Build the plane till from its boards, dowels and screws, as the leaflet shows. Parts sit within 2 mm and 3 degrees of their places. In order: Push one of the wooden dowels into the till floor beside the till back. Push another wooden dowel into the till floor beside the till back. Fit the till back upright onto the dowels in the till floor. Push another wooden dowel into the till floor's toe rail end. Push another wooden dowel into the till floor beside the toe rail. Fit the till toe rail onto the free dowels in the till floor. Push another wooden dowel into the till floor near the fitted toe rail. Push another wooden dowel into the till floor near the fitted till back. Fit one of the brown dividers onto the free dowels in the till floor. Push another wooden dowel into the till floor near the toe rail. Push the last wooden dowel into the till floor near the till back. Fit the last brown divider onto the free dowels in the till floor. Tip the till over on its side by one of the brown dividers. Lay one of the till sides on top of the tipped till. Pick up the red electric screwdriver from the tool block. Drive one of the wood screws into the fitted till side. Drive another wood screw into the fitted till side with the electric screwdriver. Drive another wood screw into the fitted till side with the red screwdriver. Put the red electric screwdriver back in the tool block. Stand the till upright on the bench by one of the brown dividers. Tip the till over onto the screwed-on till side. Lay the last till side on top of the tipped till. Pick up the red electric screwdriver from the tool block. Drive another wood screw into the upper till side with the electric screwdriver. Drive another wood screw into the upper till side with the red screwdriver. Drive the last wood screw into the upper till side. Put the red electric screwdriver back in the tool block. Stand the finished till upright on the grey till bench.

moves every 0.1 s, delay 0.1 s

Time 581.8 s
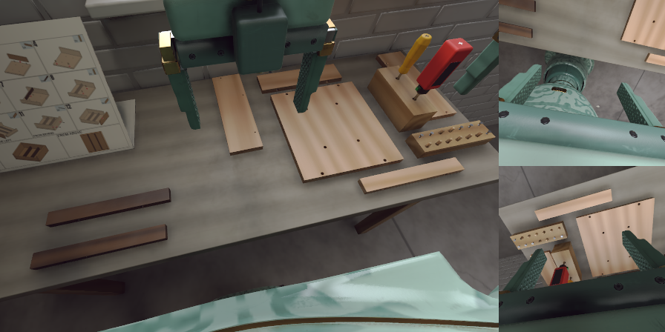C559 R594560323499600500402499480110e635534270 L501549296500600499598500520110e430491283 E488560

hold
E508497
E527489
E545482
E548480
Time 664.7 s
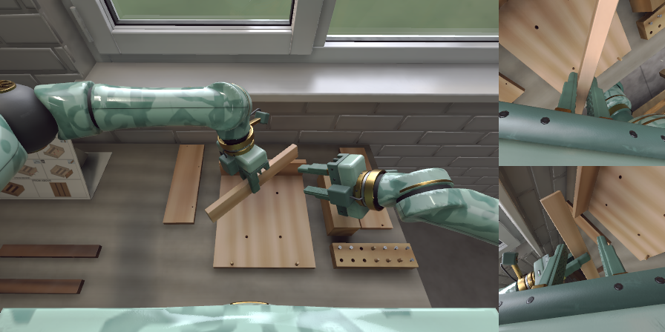C555 R533610318440563549531575442029e628572255 L504620316520596482560474424014e423553307 E500555

R545523470475513489481 L505539457511525504500
R546525469477514488500 L504538457510526505500
R546527469478514487500 L504539457509526506500
R546529469478515486500 L505536460507523506500
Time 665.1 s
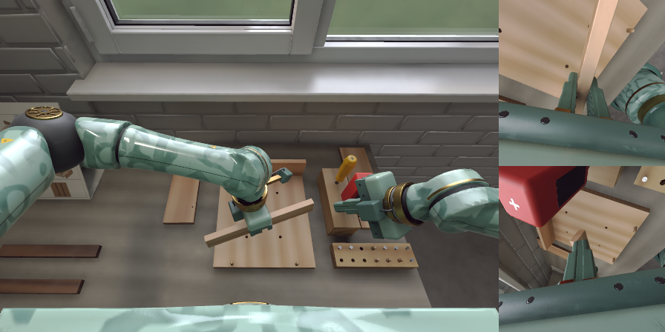C555 R552619305460585534527546416000e635560250 L506637299508599492528490405014e429563306 E500555

R547532470479516485500 L504533465506520505500
R546533470481517485500 L502527475504516504500
R545533470482517484500 L501518485502510502500
R539529474485514485500 L500509493501504501500
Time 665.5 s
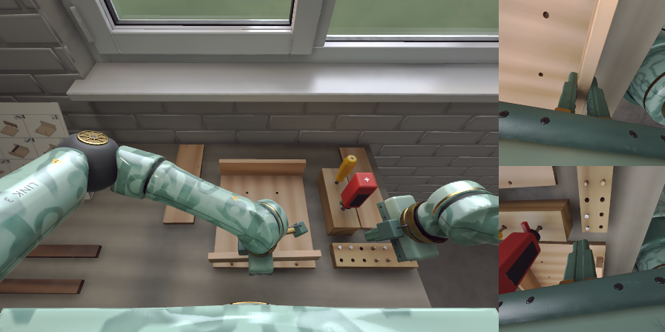C555 R571633293484598514512515402000e637555246 L507650286500600499502499400014e440572303 E500555

R529523481489510489500 L500503497
R518515488494507493500
R508506494497503496500
hold
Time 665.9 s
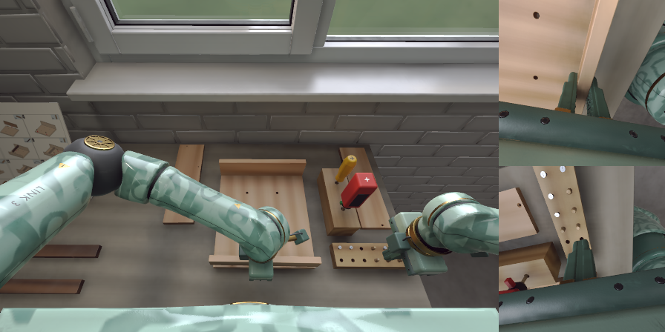C555 R582641286499600501499501400000e636557246 L507652285499600499500499400014e441573302 E500555

hold
hold
L500501500500500499500
L500503501501500498500
L500504501501500497500
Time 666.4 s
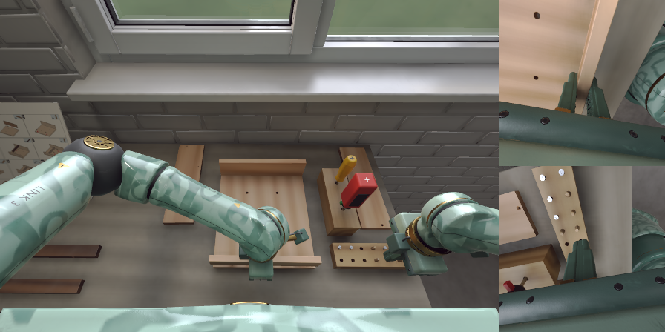C555 R582641286500600501499501400000e636557246 L507652285500600500500500400014e440574302 E500555

L500505500
L500506500
L500507500
L500508500
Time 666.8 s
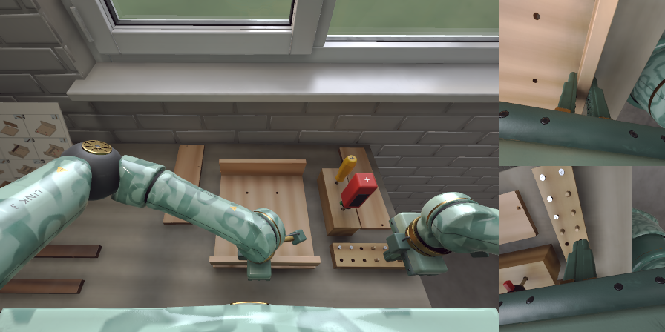C555 R582641286500600501500501400000e636557246 L507655285502600500500500400014e439575301 E500555

L500509500
L499511500
L499513500
R500500501 L499513500500499499500
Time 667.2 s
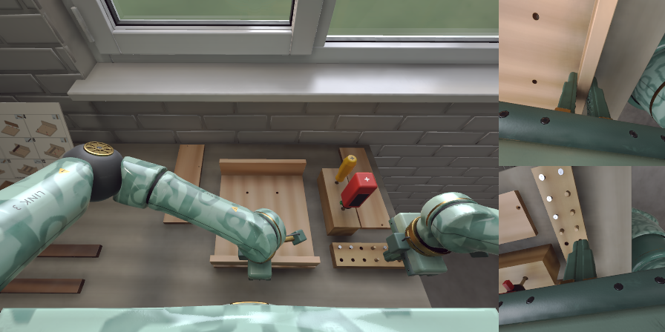C555 R582641286500600501500501400000e636557246 L508655286502600500500500400015e440576301 E500555

hold
hold
hold
R490501501 L499509500
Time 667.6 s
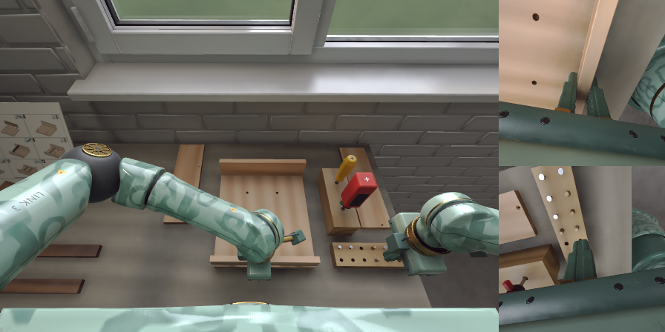C555 R582641286500600501500501400000e636557246 L508656286503600501501501400015e439576301 E500555

R476502501 L499506500
R459504501 L499502500500500500500
R446506501 L500498500500500500511
R439506501 L500490500
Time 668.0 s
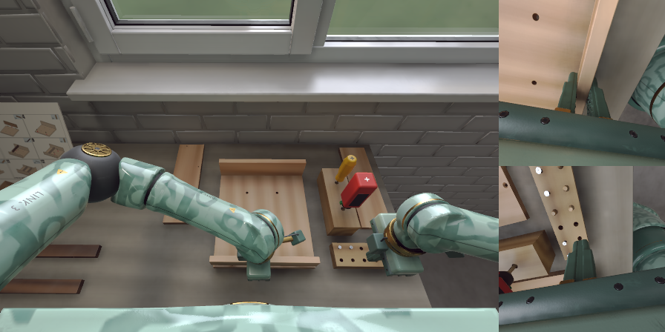C555 R569643286500600500499500400000e632566250 L507655285503600501500501400014e439576301 E500555

R437506500 L498483500
R438506500501500501500 L492480500
R441507501 L483481500500500501500
R453505501 L472487500500500502500
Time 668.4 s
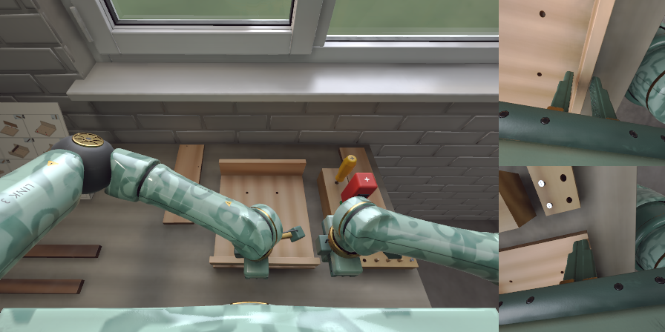C555 R543645286499600501499501400000e616585262 L505649285503600501500501400025e437572302 E500555

R468503500 L464494499499500503475
R484501499 L467498499
R495501499 L476500499499500502500
R500505499 L487505499
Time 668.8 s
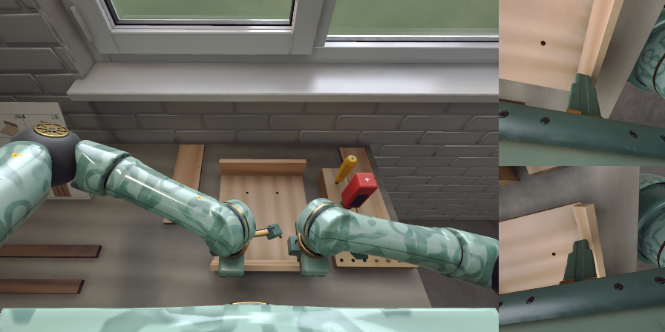C555 R532647286499600501499501400000e603593268 L492646285501600500500500400000e427568303 E500555

R501510500 L495510500500500501500
R500512500 L499512500
R500511500 L500511500
R500509499 L500510499
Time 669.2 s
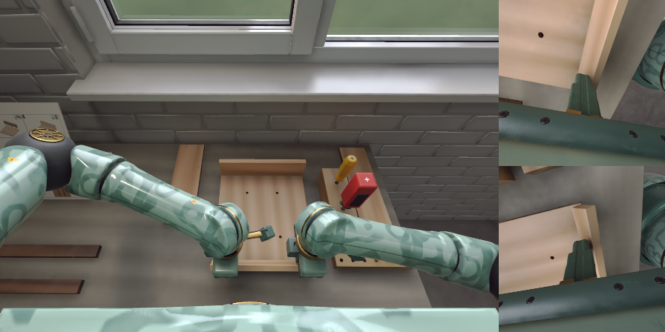C555 R531651286499600501499501400000e603594267 L490650286500600500500500400000e424570302 E500555

R500509499 L500512498
R500511499 L500514498
R501512498 L500515497
R501511497
